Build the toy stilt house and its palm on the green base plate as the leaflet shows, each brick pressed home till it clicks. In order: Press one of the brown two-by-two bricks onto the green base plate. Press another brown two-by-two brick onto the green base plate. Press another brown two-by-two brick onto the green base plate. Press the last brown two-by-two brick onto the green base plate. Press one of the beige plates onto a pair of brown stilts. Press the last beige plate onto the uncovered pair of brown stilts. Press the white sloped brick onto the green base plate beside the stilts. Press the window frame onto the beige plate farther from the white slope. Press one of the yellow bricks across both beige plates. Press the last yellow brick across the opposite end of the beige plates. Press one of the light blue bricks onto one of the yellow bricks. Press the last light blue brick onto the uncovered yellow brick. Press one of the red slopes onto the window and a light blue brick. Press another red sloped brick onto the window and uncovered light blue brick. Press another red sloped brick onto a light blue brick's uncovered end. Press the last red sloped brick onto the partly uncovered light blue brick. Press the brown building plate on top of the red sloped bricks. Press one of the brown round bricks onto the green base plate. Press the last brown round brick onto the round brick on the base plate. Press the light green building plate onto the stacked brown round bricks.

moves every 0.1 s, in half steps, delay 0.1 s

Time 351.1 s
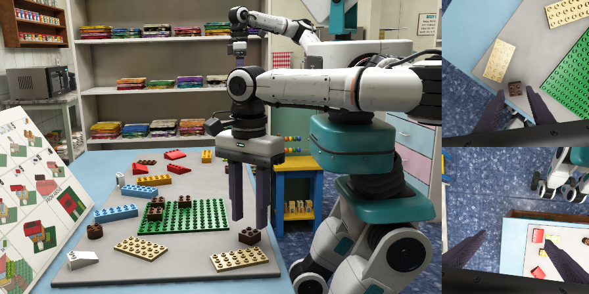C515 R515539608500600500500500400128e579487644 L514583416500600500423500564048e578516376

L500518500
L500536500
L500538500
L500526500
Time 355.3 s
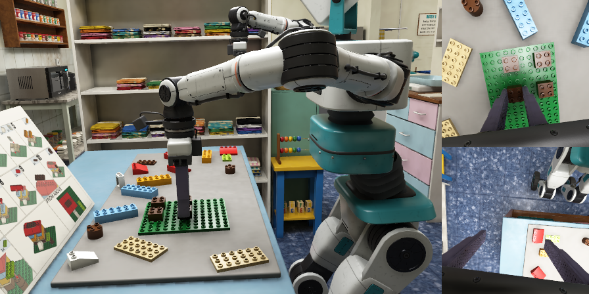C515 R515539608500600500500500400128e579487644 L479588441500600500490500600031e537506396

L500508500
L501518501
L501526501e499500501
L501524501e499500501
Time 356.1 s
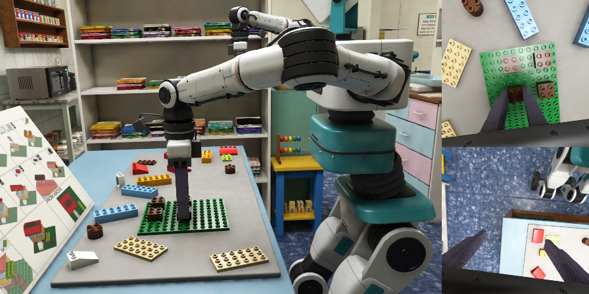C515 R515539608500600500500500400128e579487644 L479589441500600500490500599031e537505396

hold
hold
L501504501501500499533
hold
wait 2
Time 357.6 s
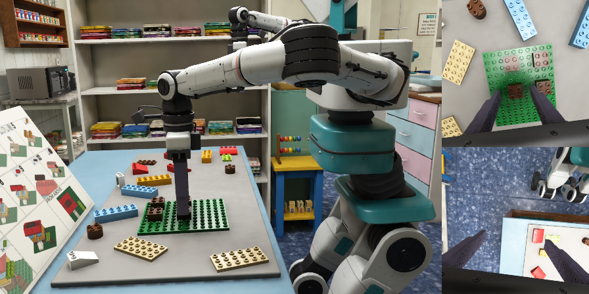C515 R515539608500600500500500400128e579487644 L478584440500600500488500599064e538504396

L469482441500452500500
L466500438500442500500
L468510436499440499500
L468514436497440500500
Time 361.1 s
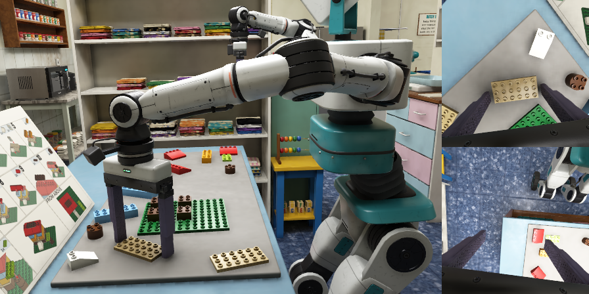C515 R515539608500600500500500400128e579487644 L463592410500600500413500549099e535509397

L500500500500500500490
L500500500500500500490
L501486501500500500490
L501464504
L503450523500492500500
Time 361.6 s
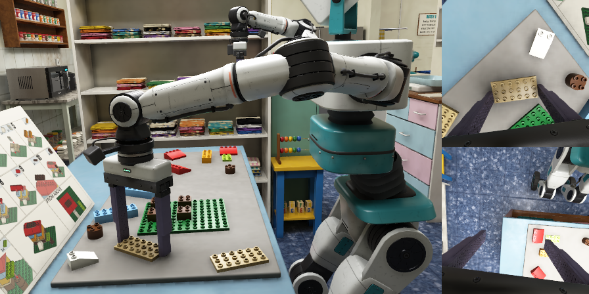C515 R515539608500600500500500400128e579487644 L463591410500600500413500549095e536509396

L507450555500480500500
L510460581500470500500
L513476592501466499500e484474521
L514488593500464497500
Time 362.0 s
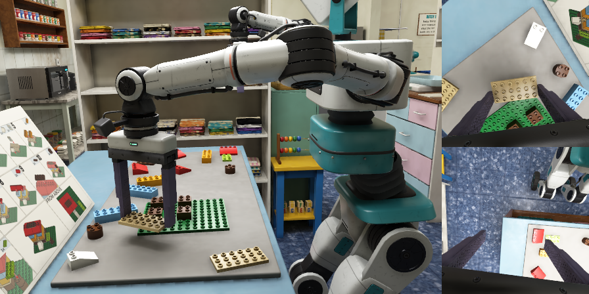C515 R515539608500600500500500400128e579487644 L464581420499600500407499537095e536504397

L513492595501464499500
L514496596501464499500
L513500595500462500500
L511508585500466500500
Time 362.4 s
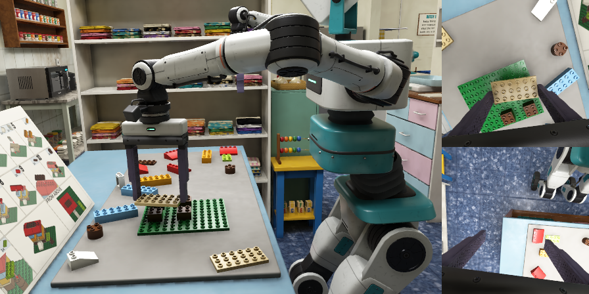C515 R515539608500600500500500400128e579487644 L467579441500600500401500511095e531500404

L510516566503474500500
L506518542503484500500
hold
L500502503
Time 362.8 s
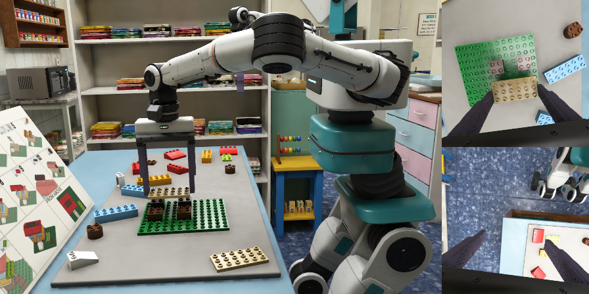C515 R515539608500600500500500400128e579487644 L469582456500600500400500491095e526499410

hold
hold
L501512499
L503522497
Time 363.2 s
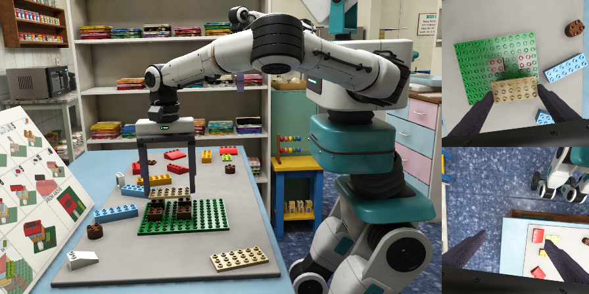C515 R515539608500600500500500400128e579487644 L469582456500600500400500490095e526499410

L501516501
L500504506
L501502501
L501500496
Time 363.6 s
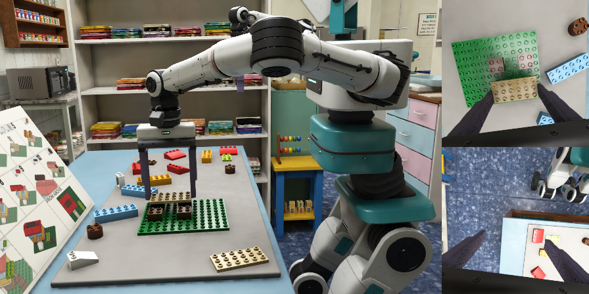C515 R515539608500600500500500400128e579487644 L470585456500600500400500490095e526500410

L499500499
L497500503
L497504503
L500510500
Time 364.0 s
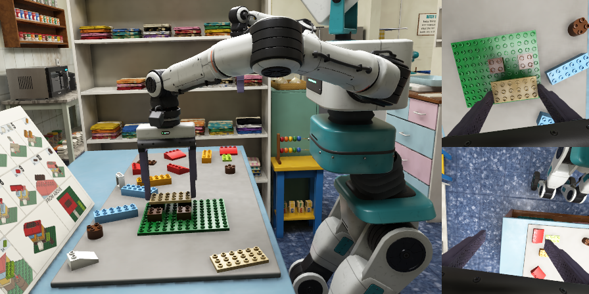C515 R515539608500600500500500400128e579487644 L469585456500600500400500490095e526500410

L501522499
L501532499e496506504
L501534499
L501526499
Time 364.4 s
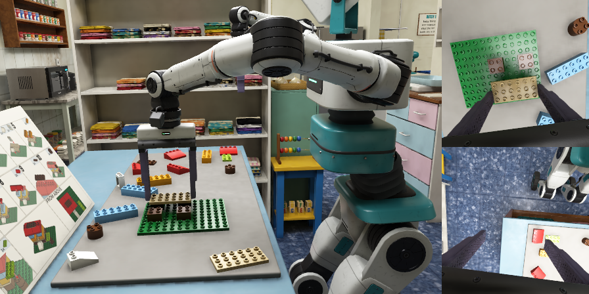C515 R516539608500600500500500400128e579487644 L469586456499600500400499490095e526500410

L501514499
L501502499
L501500499
hold
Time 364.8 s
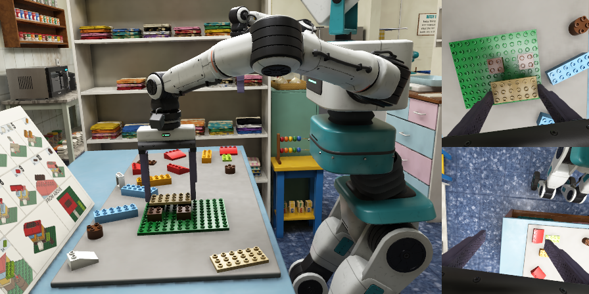C515 R515539608500600500500500400128e579487644 L469586456500600500400500490095e526500410

hold
hold
L500500500499500499517
hold
hold
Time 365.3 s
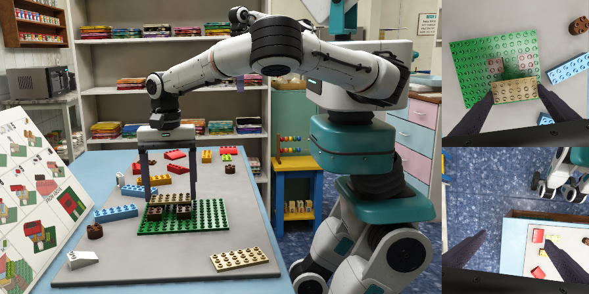C515 R515539608500600500500500400128e579487644 L469586456500600500400500491095e526500410

hold
L500496500
L500476500
L503454494
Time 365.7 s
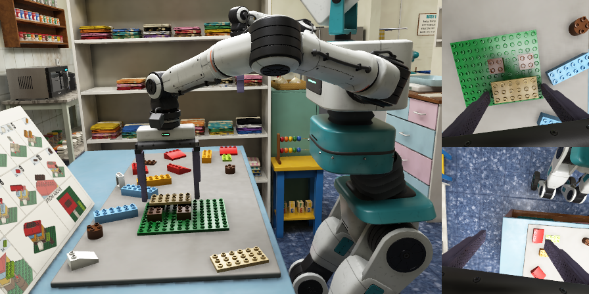C515 R515539608500600500500500400128e579487644 L470586456500600500400500491112e526500410

L520446469500496500500
L538450442500494500500
L552468422500492500500
L558488414500490500500
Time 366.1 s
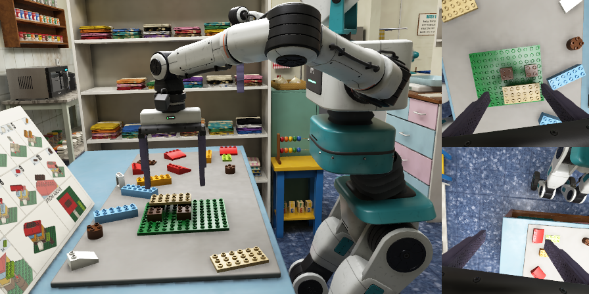C515 R515539608500600500500500400128e579487644 L475575448500600500401499488112e532496404

L558502411501490499500
L560506410500490497500
L560510410499490499500
L560512412499490499500
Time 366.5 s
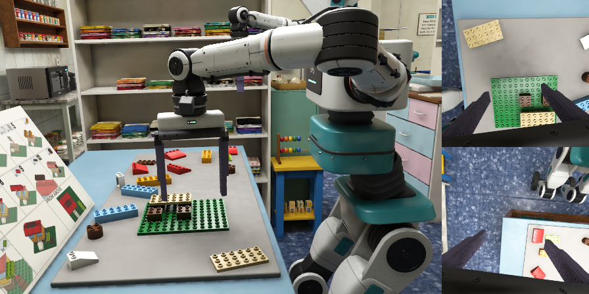C515 R515539608500600500500500400128e579487644 L488575428500600500402500480112e549499389

L558514414499490499500
L558514411499490499500
L558516411499490499500
L555520417499490499500
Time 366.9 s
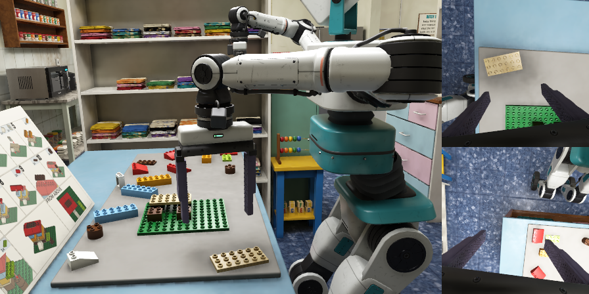C515 R515539608500600500500500400128e579487644 L501578409499600500404499472112e568509379

L543524435499492499500
L530526453
L514518475499498499500
L504506493
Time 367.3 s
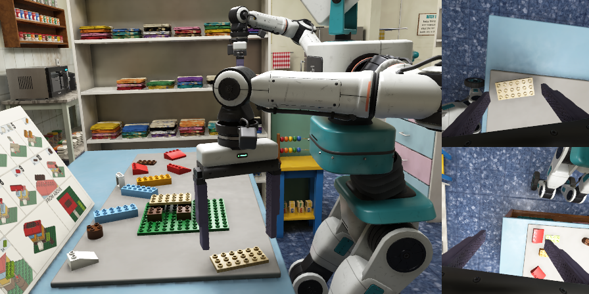C515 R515539608500600500500500400128e579487644 L509583396500600500405500468112e581519376

L500500500
hold
L500504500
L500524500
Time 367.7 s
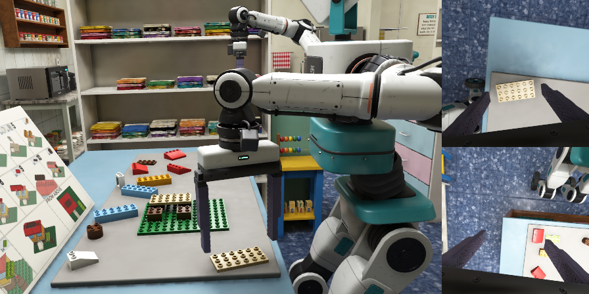C515 R515539608500600500500500400128e579487644 L509583396500600500405500468112e582519376

L501542501
L501542501
L500532500
L500518500
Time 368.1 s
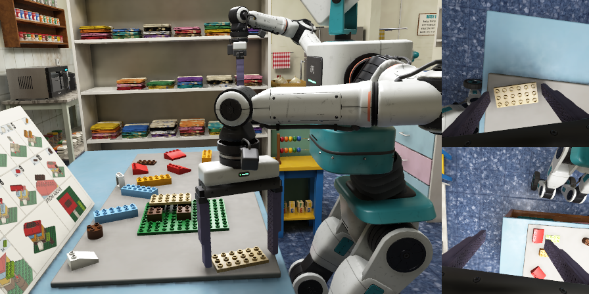C515 R515539608500600500500500400128e579487644 L510590396500600500405500468112e582519376

L500506500
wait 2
L500500500500500500460
L500500500500500500460
L500500500500500500460
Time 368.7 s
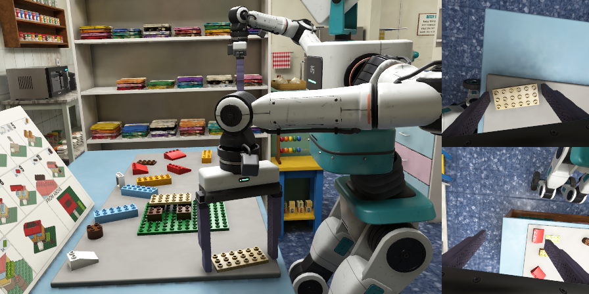C515 R515539608500600500500500400128e579487644 L510592396500600500405500468112e582520376

L500500500500500500460
L500500500500500500490
L500500500500500500490
L500490500500500500490
L500476500
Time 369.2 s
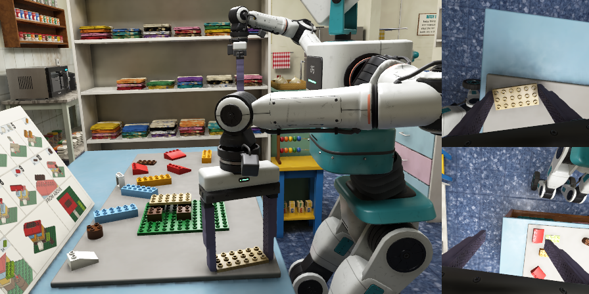C515 R515539608500600500500500400128e579487644 L510592396500600500405500468095e582520376

L500460500
L500446500
L500446500
L500454500
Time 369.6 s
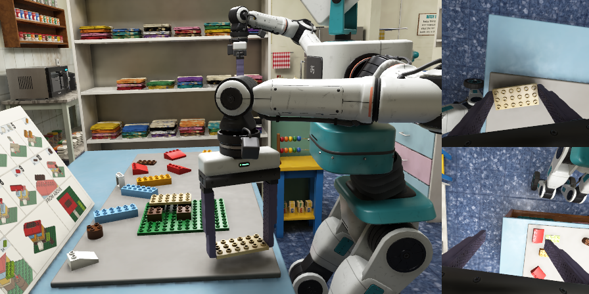C515 R515539608500600500500500400128e579487644 L510584396500600500405500468095e582519376

L500470500
L500486500
hold
hold
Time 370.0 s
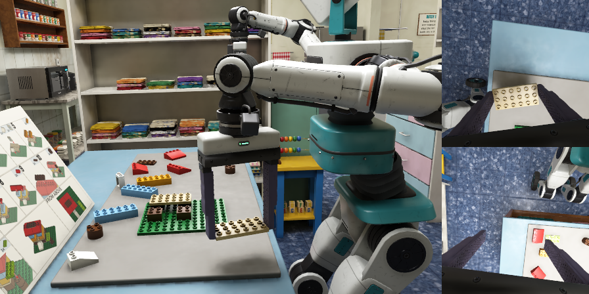C515 R515539608500600500500500400128e579487644 L510577396500600500405500468095e582518376

B500500499
B500500493
B500500482
B500500469
R501500501 L497500503 B500500457
